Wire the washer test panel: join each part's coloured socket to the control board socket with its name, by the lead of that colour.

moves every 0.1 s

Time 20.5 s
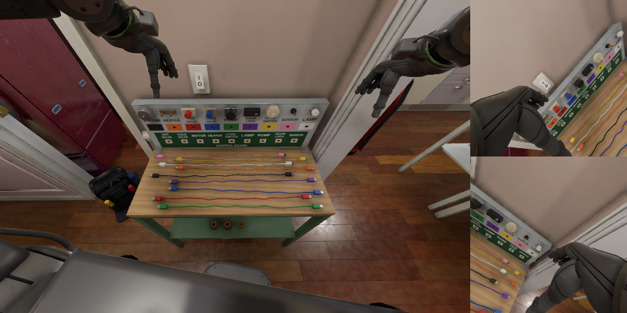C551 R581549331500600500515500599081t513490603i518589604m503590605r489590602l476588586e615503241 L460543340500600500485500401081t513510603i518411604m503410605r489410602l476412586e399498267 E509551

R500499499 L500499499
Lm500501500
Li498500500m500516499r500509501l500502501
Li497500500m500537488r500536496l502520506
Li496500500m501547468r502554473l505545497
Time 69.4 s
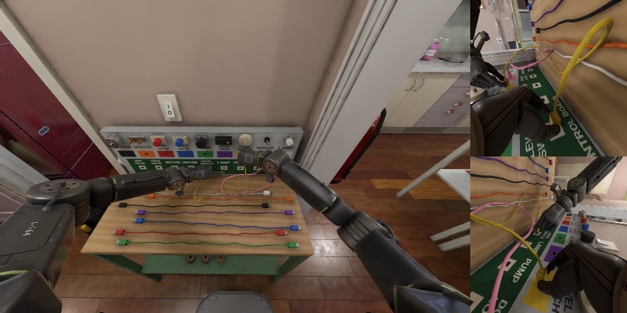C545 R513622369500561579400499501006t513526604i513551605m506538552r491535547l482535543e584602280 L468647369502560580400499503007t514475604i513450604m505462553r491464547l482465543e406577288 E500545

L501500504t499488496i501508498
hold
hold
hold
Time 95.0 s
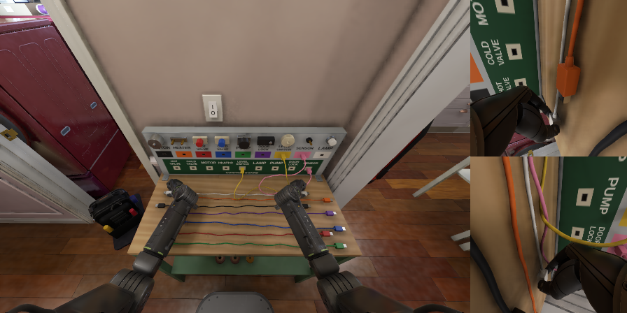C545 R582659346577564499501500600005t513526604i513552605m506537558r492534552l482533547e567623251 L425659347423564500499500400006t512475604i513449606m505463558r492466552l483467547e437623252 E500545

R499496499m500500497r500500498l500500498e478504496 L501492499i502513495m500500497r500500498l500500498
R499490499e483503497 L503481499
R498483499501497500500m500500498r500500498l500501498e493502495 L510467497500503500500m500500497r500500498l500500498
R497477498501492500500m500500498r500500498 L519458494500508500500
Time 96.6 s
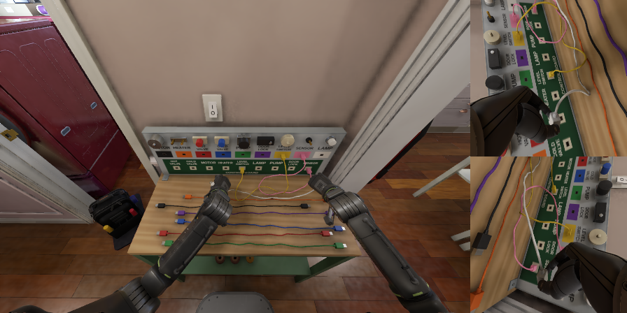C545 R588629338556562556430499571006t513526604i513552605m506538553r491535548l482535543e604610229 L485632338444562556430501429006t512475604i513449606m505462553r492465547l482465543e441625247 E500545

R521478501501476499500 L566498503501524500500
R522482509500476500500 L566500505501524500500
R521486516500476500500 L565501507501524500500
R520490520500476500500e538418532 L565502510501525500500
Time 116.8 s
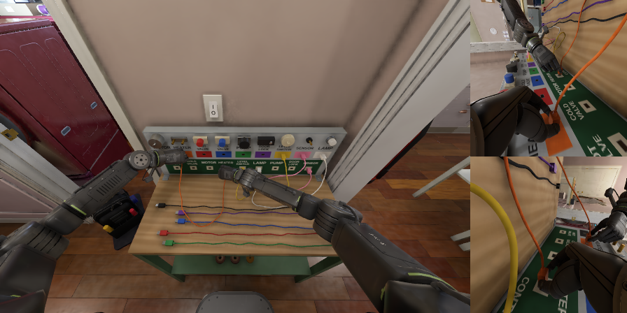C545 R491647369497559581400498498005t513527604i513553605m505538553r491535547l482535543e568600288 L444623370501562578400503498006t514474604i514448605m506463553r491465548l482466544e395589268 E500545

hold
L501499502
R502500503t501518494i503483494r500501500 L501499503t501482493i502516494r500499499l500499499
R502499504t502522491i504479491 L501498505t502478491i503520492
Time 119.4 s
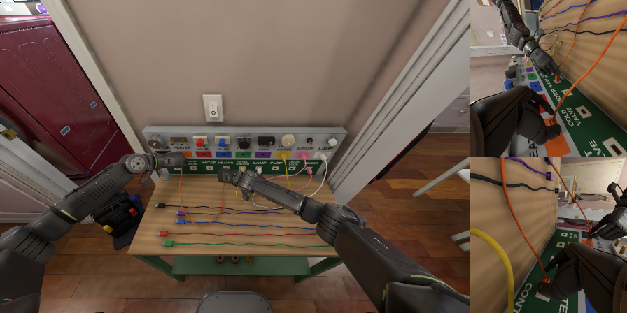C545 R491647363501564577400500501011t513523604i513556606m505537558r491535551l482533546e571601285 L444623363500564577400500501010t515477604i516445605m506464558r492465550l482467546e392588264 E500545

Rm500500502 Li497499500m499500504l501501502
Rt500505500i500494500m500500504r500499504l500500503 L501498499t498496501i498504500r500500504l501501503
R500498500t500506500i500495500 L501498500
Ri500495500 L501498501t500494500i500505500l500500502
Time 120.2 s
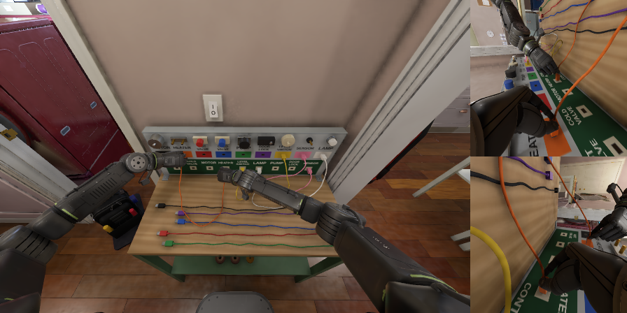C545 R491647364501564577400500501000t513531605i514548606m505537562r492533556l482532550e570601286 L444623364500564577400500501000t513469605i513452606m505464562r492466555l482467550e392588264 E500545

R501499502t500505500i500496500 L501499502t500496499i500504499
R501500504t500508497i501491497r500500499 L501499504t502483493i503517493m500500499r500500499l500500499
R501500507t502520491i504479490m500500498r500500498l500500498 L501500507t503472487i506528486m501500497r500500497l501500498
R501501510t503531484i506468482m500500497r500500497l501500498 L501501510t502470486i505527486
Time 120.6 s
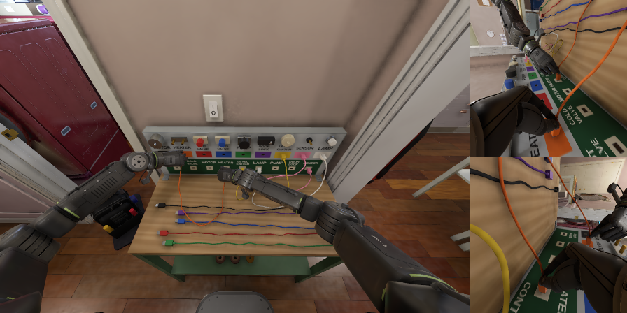C545 R491647365501564577400500501000t513532605i514545606m505537562r492533555l482532550e570600287 L444622366500564577400500501000t514469605i515456606m505464561r492466554l482467549e393588266 E500545

R501501512t504533482i507467480 L501502512t502468485i505527485m500500497l501500498
R501502515m500500497r500500498l501501498 L500502515500500500500t502468484i506529484m500500497r500500498l500500498
R501503515r500500498 L500502517t501467484i506531483r500500498
R501503516m500500497r500500498l500500498 L500503518t501467483i506532482m500500497r500500498l500500498
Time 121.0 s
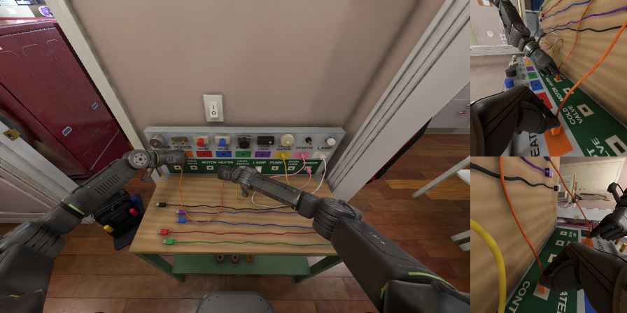C545 R491647369501564577400500501000t514532605i514544606m505537558r492533552l483533547e568599291 L444622369501565576400500501000t516467605i514454606m505464557r492467552l482467547e395589270 E500545

Rt503533482r500500498l500500498 Lt501466482i507533481r500500498e505498509
Lt501465481i507535479m500500498r500500498l501499498
R501504515500499500500m500500498r500500498l500500498
Lm500499498r500499498l500499498
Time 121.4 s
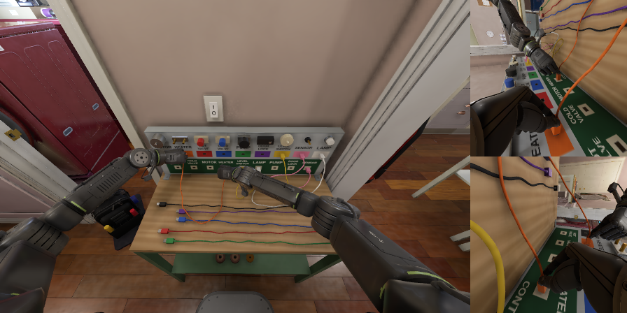C544 R490647370501564576400500501000t514532605i514544606m506537556r492533550l482533545e567598293 L444622370500565576400499501000t517466605i514454606m505464555r492467550l483466545e395588273 E500545

hold
Rm500500498r500501499l500501499
L500505515
R502504516 L500504509t500464480r500499499l500499499
L500503502
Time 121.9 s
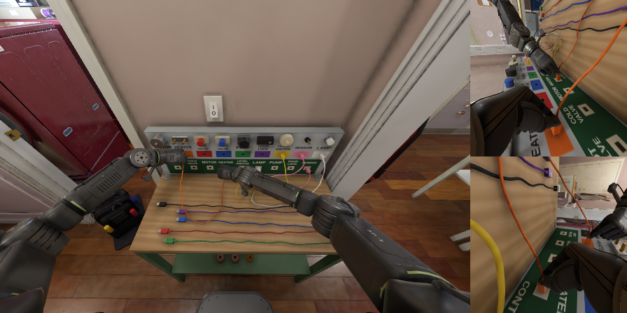C544 R490647370500565576400500501000t515532605i514544606m506537553r492534548l482534544e567598294 L444622370500565576400499501000t517466606i514454606m505463553r492466548l482466543e395588273 E500545

Rm500501499r500501499l500501499 L499503500
R502504516 L500503499
R500503504499500500500 L500503504499500500500r499499499
hold
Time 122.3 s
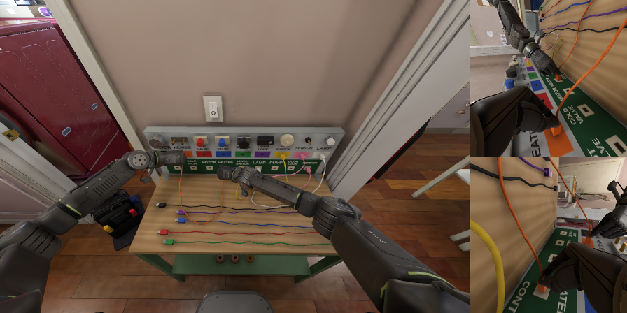C545 R490647368501565576400500501000t514532605i515544606m506538552r492535548l482535543e568598291 L444622368500564577400500501000t515466606i514454606m505463553r492465547l482465543e393588269 E500545

Rr499501499
hold
hold
R500502505
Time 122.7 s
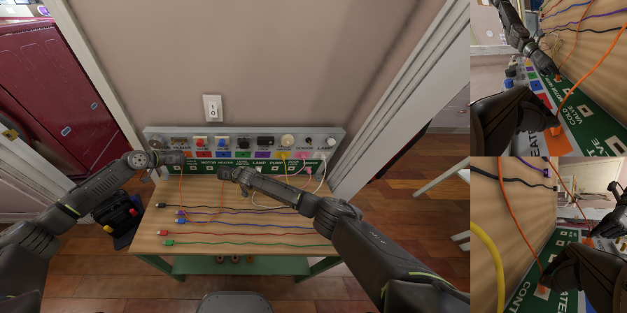C545 R490647367500566575400500501000t514532605i514544606m506538552r491536547l482535543e568598290 L444622367500565576400499501000t516466606i514454606m505463553r491464547l482465542e393587268 E500545

hold
hold
L499503504501500500500t501467483i507532482r500500501l500500501
L499504502t499482492i503518492m500500504r500502502
L499506501501500499500t497501498i500501498m500502506r500501505l501501504
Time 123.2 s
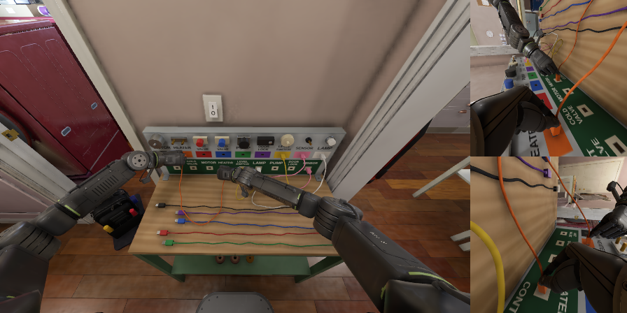C545 R490647367500566575400500501000t514532605i514544606m506538552r491536547l482535543e568598290 L443623366500564576400499501000t516466606i514453606m505463555r491465548l481465543e393587268 E500545

L499506500501500499500t497508499i499494499m500501507r500501507l501502506
L499504500t496508499m500500506
Lt497508499i499493499m500499503
Lt497507499m500500502r500500502
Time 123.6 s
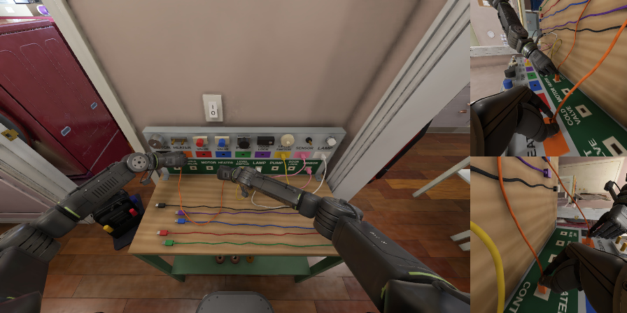C545 R490647367500566575400500501000t514532605i514544606m506538552r491536547l482535543e568598289 L443624366501564577400500501006t513474604i513448605m505463562r491466554l482467549e393588266 E500545

Li500499500m500500501l500500501
Lt500500501
Lt501497501
hold
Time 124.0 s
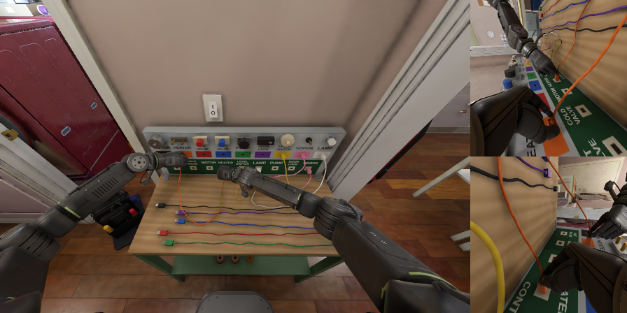C545 R490647367500566575400500501000t514532605i514544606m506538552r491536547l482535543e568598289 L443624366501564577400500501007t512475604i513447605m505464563r491466555l482467550e393588266 E500545

hold
L500501501
L500502502
hold
Lt500497499i500502499
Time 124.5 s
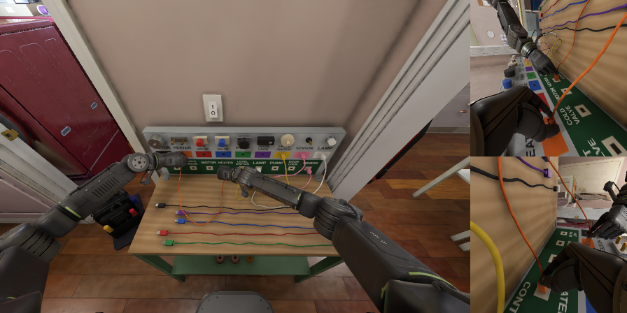C545 R490647367500566575400500501000t514532605i514544606m506538552r491536547l482535543e568598289 L443624366501564577400500501006t513474605i513447605m505464563r491466555l482467550e393588267 E500545

Lt501492498i501506498m500500498r500500498l500500499
Lt501494499i501505499m500500497l501500498
Lt501493498i501505499r500500497
Li500505499m500500497l501500498
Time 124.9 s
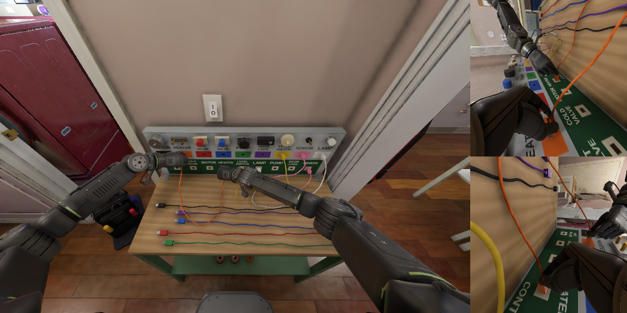C545 R490647367500566575400500501000t514532605i514544606m506538552r491536547l482535543e568598289 L443624366501564577400500501001t513471604i514450604m505463560r491466553l482467548e393588267 E500545

L500500500t500493498i501507498m500500497r500500498l500500498
L501498498t500493498i501507498r500500498l500500498
L501497497t499493498i501508498m500500498
L501498498499500500500t500491497i501508497m500500498r500499498l500499499
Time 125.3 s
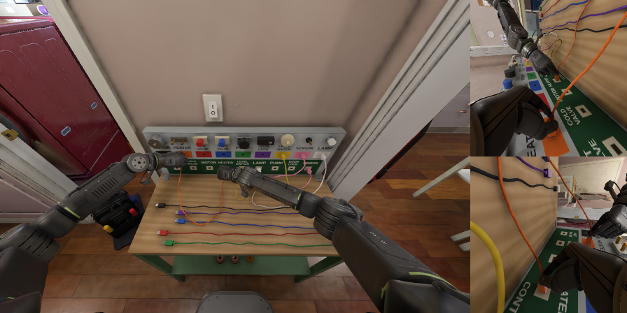C545 R490647366500566575400500501000t514532605i514544606m506538552r491536547l482535543e568598289 L443624366501564577400500501000t514468603i514451605m506463557r491466551l482467546e392588266 E500545

R500502504501500500500 Lt500490496i501510496m500500498l500499499
L500500501t501488496i502512496m500500498r500499498l500499498
L500500502m500500498r500499498
L500499503
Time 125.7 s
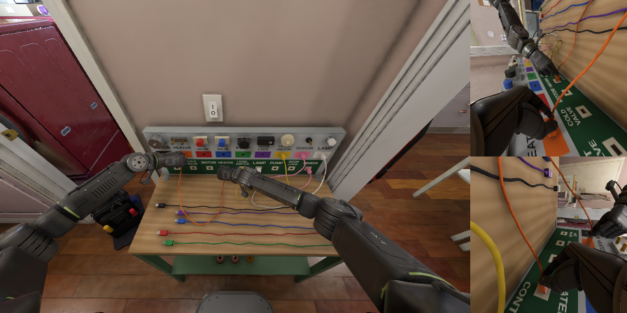C545 R490647367501565576400500501000t514532605i514544606m506538552r491536547l482535543e568599289 L443624366501564576400500501000t513468604i514451605m506463555r492465549l482466544e392588266 E500545

L500499505t501487495i502513494m500499498r500499498l500499499
L500499507i502513495
L500499510t500485494i502515493
L500499512t500482493i503518492
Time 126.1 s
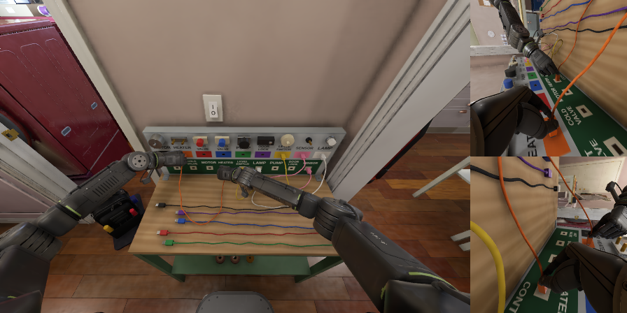C545 R490647367501565576400500501000t514532605i514544606m506538552r491536547l482535543e568599290 L444623367501565576400500501000t515468604i513451605m506462553r492464547l482465543e393588268 E500545

L500500515t500479491i504521490
L499500517t500478490i504522489
L500501517t498477489i501523488
Lt499476488i503524487m500500501
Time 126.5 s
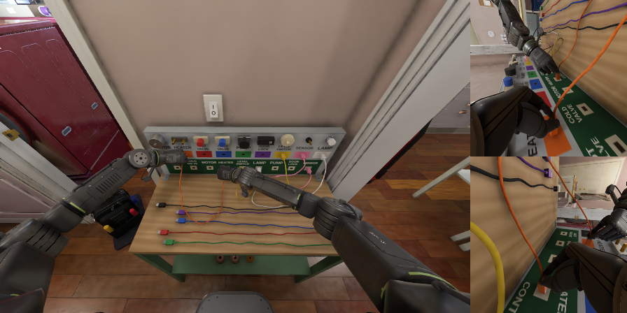C545 R490647367501565576400500501000t514532605i514544606m506538552r491536547l482535543e568599290 L444623369501565576400500501000t517468604i515452605m506462553r492464547l482465543e395588270 E500545

Lt499474487i503525487
Rt502528486i505473485m500500501 Li504525486
Rt501523490i504478489r500500501 Lt500472485i504526485
Rt501517494i503483493m500499502l501500501 Lt500471484i504527484
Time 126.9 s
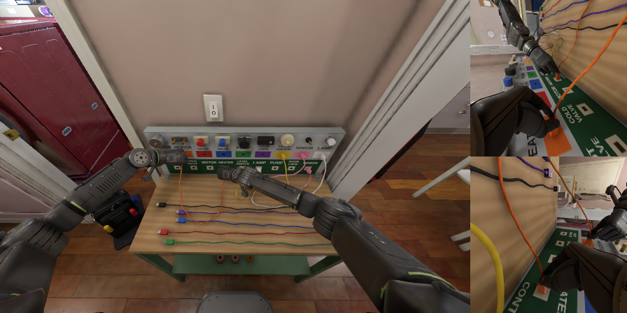C545 R490647368501565576400500501000t514532605i514544606m506538553r491536547l482535543e568599291 L444623369501565576400500502000t517468604i515453605m506462554r492464547l482465543e395588271 E500545

Rt501518493i503482492m500499502l500500501 Lt500470484i504528484m500500499
Rt500514494i502486494m500499503r500500501l501499502 L500501509t499475488i503523488m500500501r500500501l500501501
R501502504t499503498i500499498m500500505r500499504l501499503 L500501503t497491496i500508496m500501504r500502503
R501498499t499491500i499512500m500499506r500498506l501498505 L500500497t496508500i499492500m500499506r500503505l501503504
R501492491t499489500i499514500m500500506 L500498492501499500500t496512500i498488501m500501507r500502506l501501505
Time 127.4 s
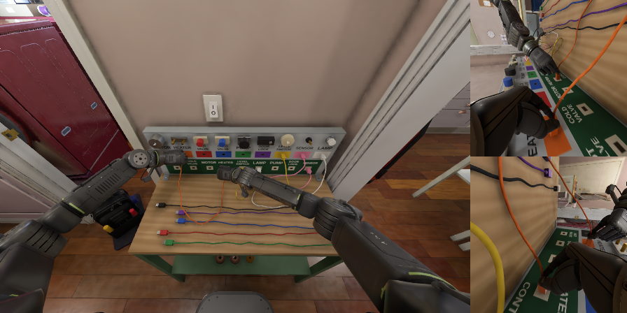C545 R490647367501565576400500501000t514530604i514546605m506537559r491534551l482534546e569599289 L444623368501565576400500501000t516469604i514452604m506463557r492466550l482466545e394588268 E500545

R500483479500503500500t499487500i499515500m500500502r500499504l500499503 L501495486501496500500t495514500i497487501m500500505
R499474467500508500500t500493500i500507500m500500502 L501492478501491500500t496513501i498491501r500499503l500500503
R505468460501514500500t500498500i500502500l500500501 L502490470500485500500t498504500i499498500r500500502
R513468458501519500500 L503490468500481500500t500499500r500500501
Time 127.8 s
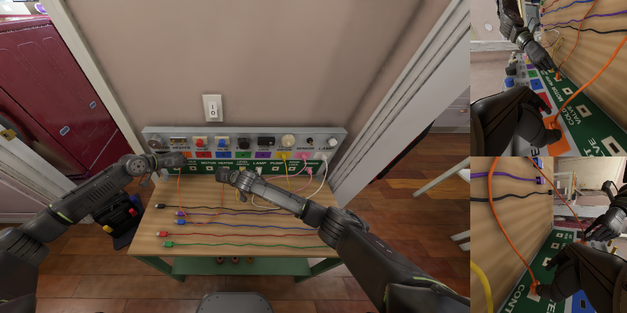C545 R490640357506566575400500508016t513519605i513560605m506536562r491533555l482533549e572604282 L443622361494564576400500493019t512483604i512440605m506463562r492466555l482467549e389586261 E500545

R525473462501523500500 L503491469500479500500t501497500
R536480467501525500500 L501493471500477500500
R545487472501525500500 L498496471501476500500
R549492475500525500500 L495499472501476500500
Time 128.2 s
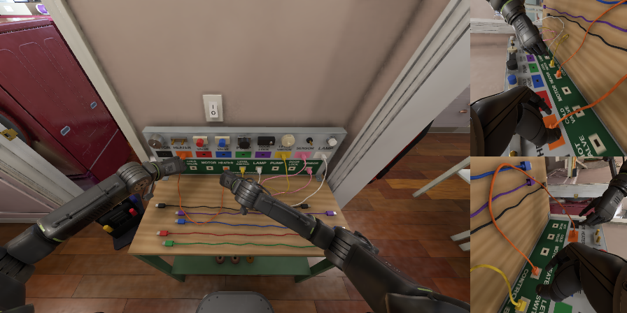C545 R501633346525565572406500533015t513520605i513559605m506536562r491534555l482533550e576612271 L443620351476565572405500469016t513480604i512440605m506463562r492467555l482467550e388589254 E500545

R552495478500524499500 L492502472501476500500
R552498481500524499500 L489506474500476500500
R553501484501524499500 L488509476500475500500
R554502485501524499500 L487512478500475500500
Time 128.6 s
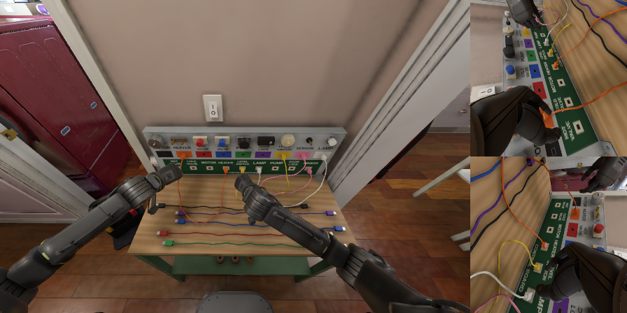C545 R518632339543565562418500557015t513520605i513559605m506536562r491534555l482533550e582615262 L439621343458565563417500444016t513480604i512441605m506463562r492467555l482467550e390596246 E500545

R555503487500525499500 L486514479500475501500e515523484
R555504489500525499500e504510471 L485516481500476501500
R554506491500524499500e493516463 L484518483500476501500
R554507492500524499500e482521457 L483520486500476501500
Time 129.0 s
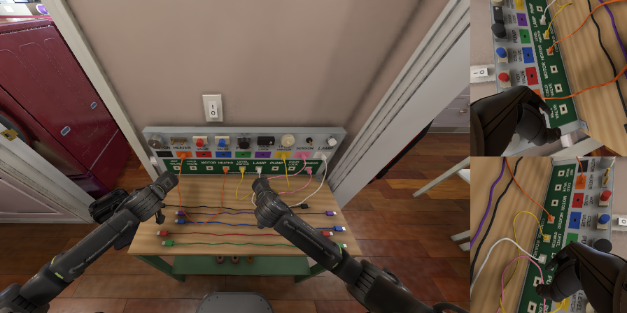C545 R536633335559565548436500577015t513520605i513559605m506536562r491534555l482533550e584618253 L433626336442564550435500424016t513480604i512441605m506463562r492467555l482467550e395603241 E500545

R555509493500524499500e475521457 L483522489500476501500
R556510495500525499500e469519461 L483523492500476501500
R556512496500524499500e463516466 L483524495500476500500
R556513497500524499500e462513474 L484525496500476500500e530523499
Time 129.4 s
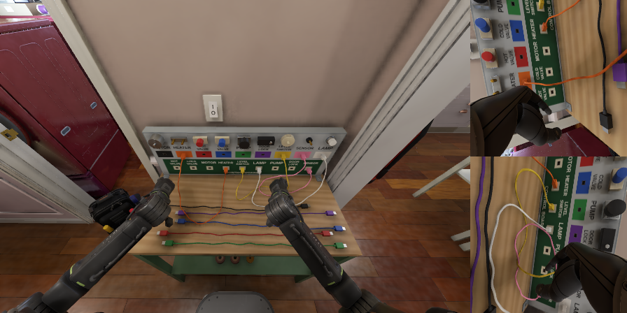C545 R555635333569565531460500592015t513520605i513559605m506536562r491534555l482533550e576624240 L427633333430564532459501409016t513480604i512441605m506463562r492467555l482467550e402611239 E500545

R556515498500524498500e472508484 L486526498499476500500e538526499
R555517498500524498500e484504495 L488527498499476501500e545527499
R547522499500523499500e491501502 L492527499499478501500e549526501
R537526500500521499500 L497526500500480501500e549523502
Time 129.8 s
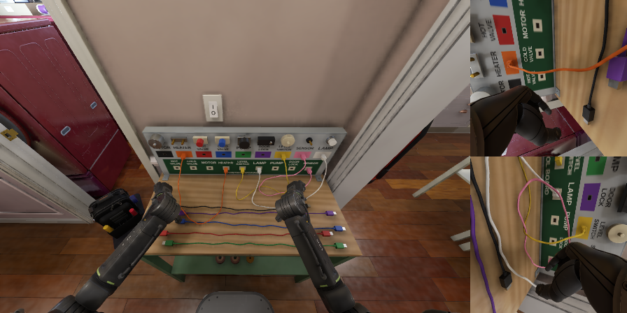C545 R573641332576564511486500599015t513520605i513559605m506536562r491533555l482533550e569626236 L422642332424565512485500401016t513480604i512441605m506463562r492467555l482467550e415619238 E500545

R523526500500515499500 L500522500500485500500e542517502
R512523500500509499500 L501517500500491500500e531512501
R503516499500504500500 L501510500e519506500
hold
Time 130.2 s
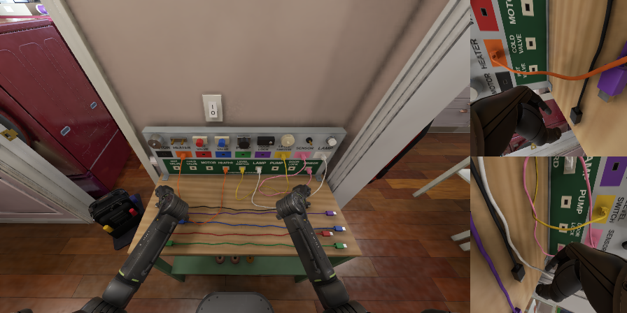C545 R579648332577564500500500600015t513520605i513559605m506536562r491533555l482533550e567626237 L422648331424564501499500400016t513480604i512441605m506463562r492467555l482467550e426624238 E500545

hold
hold
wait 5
L500499498
L500498498
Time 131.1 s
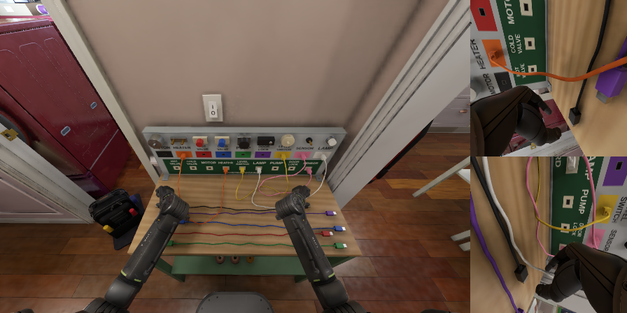C545 R579649332577564500500500600015t513520605i513559605m506536562r491533555l482533550e566626237 L422649331424564501499500400016t513480604i512441605m506463562r492467555l482467550e427624238 E500545

hold
hold
hold
R500505497500498500500 L499506499500499500500e508503499
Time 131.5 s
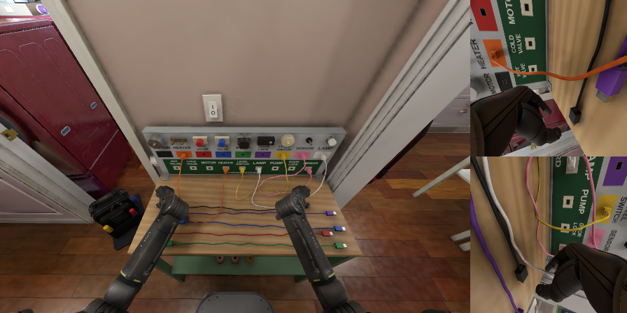C545 R579649332577564500500500600015t513520605i513559605m506536562r491533555l482533550e566626237 L422649331424564501499500400016t513480604i512441605m506463562r492467555l482467550e427624238 E500545

R500512494501496500500 L499514500e516505496
R499520493501493500500 L499522499e521506495
R499524494501493501500 L499526499500499501500e517504496
R500522496500494501500 L499523499e511503498
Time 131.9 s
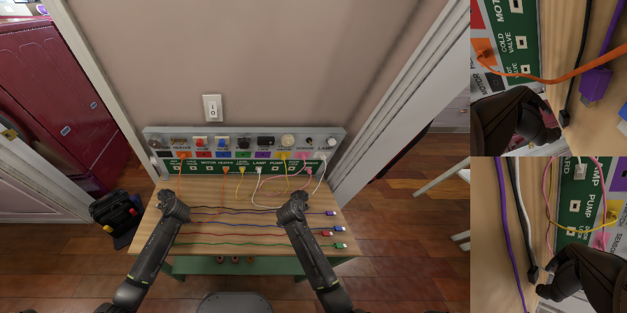C545 R578656330577564506493499600016t513520605i513559606m506536562r491533555l482533550e568626234 L421656331423564500500500400016t513480604i512441605m506463562r492467555l482467550e432625236 E500545

R500516498 L499518499
R500510499 L500510499
R500504499500500500500
R500501499
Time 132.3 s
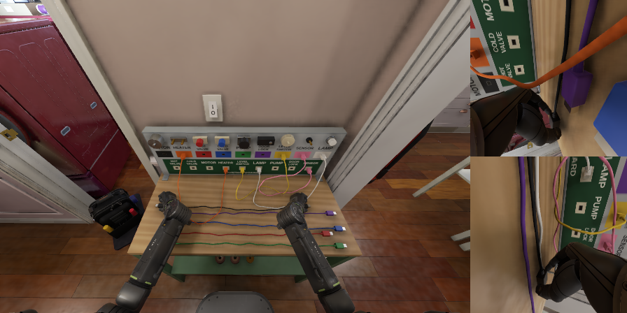C545 R578659330576564507491500600016t513520605i513560606m506536562r491533555l482533550e569626233 L421659331423564500500500400016t513480604i512441605m506463562r492467555l482467550e434626236 E500545

hold
Ri500499500
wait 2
Rt500506500i500494500 Lt500495500i500506500
Lt500490500i501511500
Ri500493500 Lt500496499i501504499
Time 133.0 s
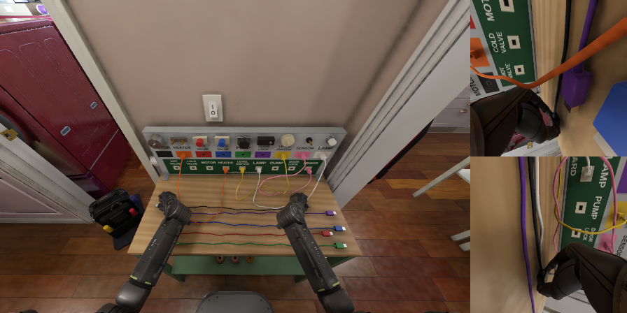C545 R578659330576564507492500600010t513524605i513556606m506536562r491533555l482533550e569626233 L421659331423564500500500400008t513475605i513447606m506463562r492467555l482467550e434626236 E500545

Rt500503500i501493500 Lt499500500i500502500
Rt501504499i501494499 Lt500497499i500504499
Rt501510497i502489496m500500498r500501498l500501499 Lt501492498i501510498m500501499r500499498l500500499
Rt501516495i502484494m500500497r500500497l501500498 Lt501487497i502514496m500500497r500500497l501500498
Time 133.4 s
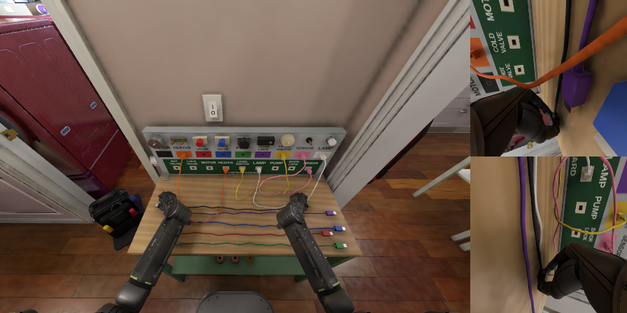C545 R578659330576564507492500600006t512526604i513552606m506536562r491534554l482533549e569626233 L421659331423564500500500400006t513475604i513448605m506463561r492466554l482467549e434626236 E500545

hold
R499494499m500500497r500500498l501500498 L500497500t501487496m500500497r500500498l501499498
R498483499t502514496m500500497r500500498l501500498 L501493500m500500497r500500498l501500498
R492470499500498500500r500500498 L502486499500503500500r500500498
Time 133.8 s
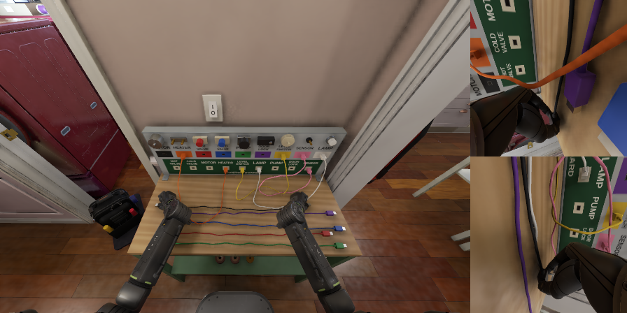C545 R578656330576564507491500600005t512526604i513552605m506537558r492534552l483533547e569626233 L421658331423564500500500400006t513474604i513449605m506463557r492466552l483467547e434626236 E500545

R483459500501493500500m500500497r500500498l500500498 L503480498500508500500m500500497r500500498l500500498
R469456501501488500500 L502476497500513500500
R456459502501483499500m500500497r500500498l500500498 L502473497500518500500m500500498r500500498l500500498
R445466503501480499500 L501472498501521501500m500500498r500500498l500499498
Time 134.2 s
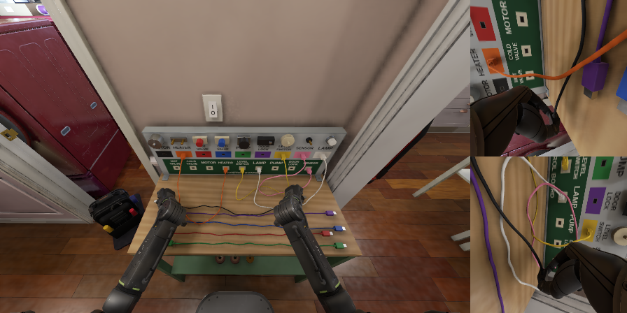C545 R567643331575564518478499597005t512526604i513552605m506537555r492534550l482533545e569626233 L422650331424564512485500401006t512474604i513449605m506463555r492466549l482467545e429625233 E500545

R439472504501478499500 L501471499501523501500
R437477505501478499500m500501498r500501499l500501499 L500471500501524501500
R436480505501478499500 L499471501501524501500m500499499r500499499l500499499
R435484505501478500500 L498471502501524501500
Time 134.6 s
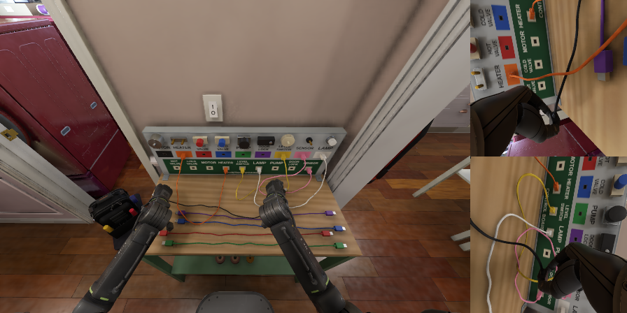C545 R546635334569563536454499589006t512526604i513552605m506538553r492534548l482534544e566627236 L422641332429563533459501409006t513474604i513448605m506462553r492466548l482466543e416620229 E500545

R434487506501478500500 L497471503501523501500
R434490506501477500500r500501499l500501499 L496471504501523500500
R434492506501477500500e487498521 L496472505501523500500r499499499
R434494506500477500500e487497523 L496473508501524500500
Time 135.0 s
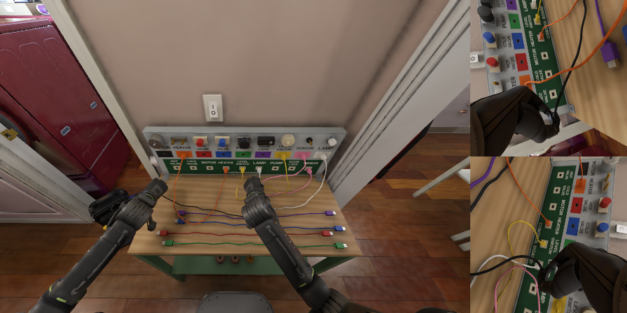C545 R524632336558562553433499574006t512526604i513552605m506538552r492535548l482535543e561626241 L422632334440562551436501423006t513474604i513448605m506462553r492465547l482465543e401610229 E500545

R434496507500478500500 L496474511501524501500
R434497508501478500500e489493530 L497476515501524501500
R434499508501477500500e492490535 L497480518501524501500
R435500509501477500500e491489536 L497484521500524500500
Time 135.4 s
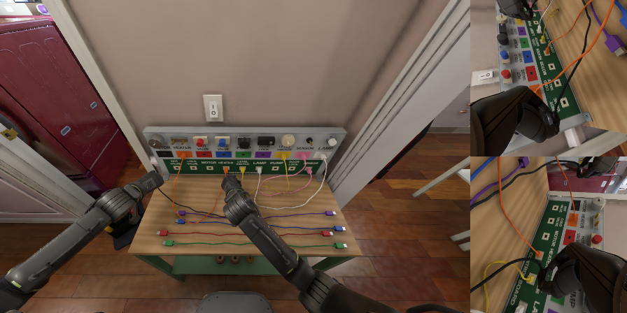C545 R501631340543561567417499555006t512526604i513552605m506538552r492535547l482535543e556625251 L422625340456561566417501444006t513474604i513448605m506462553r491465547l482465543e387595233 E500545

R436502510500477500500 L497488524500524500500
R437505513500478500500 L497491526501523500500
R437508516500477500500 L497494526501523500500
R447513521501478500500 L494496525501522501500
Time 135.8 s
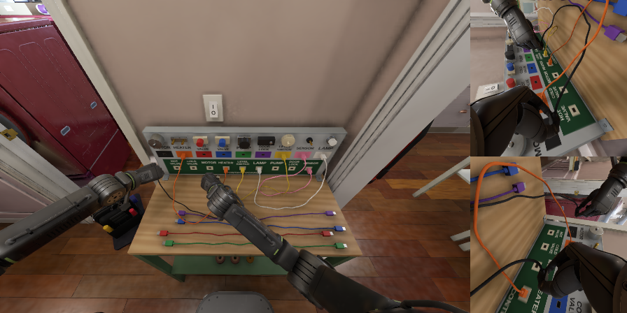C545 R479633344526560576405500532006t512526604i513552605m506538552r492535547l482535543e550621261 L422622349475561576405500469006t513474604i513448605m506462553r491465547l482465543e380579243 E500545

R462519527501480501500 L492497524501519501500
R477524531500482501500 L492498523501517501500
R489528535500483501500 L498499522501517500500
R497529537500483501500 L501500521501518499500
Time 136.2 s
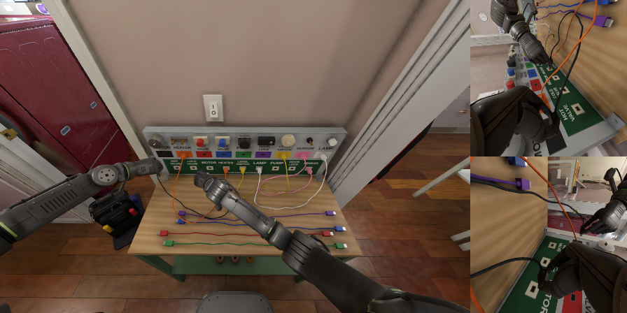C545 R470641355509559580401500512006t512526604i513552605m506538552r492535547l482535543e548614272 L420622357490560579401499488006t513474604i513448605m506462553r491465547l482465543e380574251 E500545

R503525535500487501500 L502501517502515499500
R505518529500492501500 L502500512
R504509518 L502500506501504500500
R503503508
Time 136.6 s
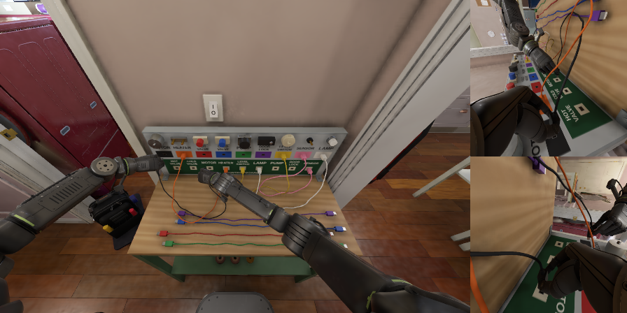C545 R470647363501559580400499502006t512526604i513552605m506538552r492535547l482535543e548608280 L420623361499559581400500499006t513474604i513448605m506462553r491465547l482465543e384580255 E500545

R502500502
hold
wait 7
R502499499 L502499499
hold
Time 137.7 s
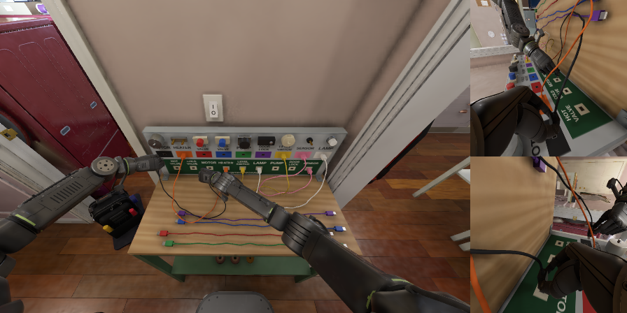C545 R470647364501559580400499502006t512526604i513552605m506538552r492535547l482535543e548607281 L421623361499559581400500499006t513474604i513448605m506462553r491465547l482465543e384580256 E500545

hold
hold
R500499503500499502500 L501498508499502499500
R500500507501499504500 L502498517498503498500
